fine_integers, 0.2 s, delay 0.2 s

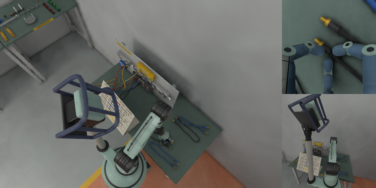R 336 -96 766, 13 -55 -82, -18 80 -57, 19, tips 0 -18 133, 15 7 132, -16 7 132. Base. Camera 6 -140 2278, 28 32 -90, 72 -70 -2
33628,-9627,76621,-3246,29172,-9048,1886,0,-1775,13270,1499,728,13195,-1627,740,13234,0,0,0

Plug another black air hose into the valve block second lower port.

33688,-10099,75812,-3265,29075,-9301,1131,0,-1843,13259,1087,632,13274,-1013,603,13236,0,-24,-6
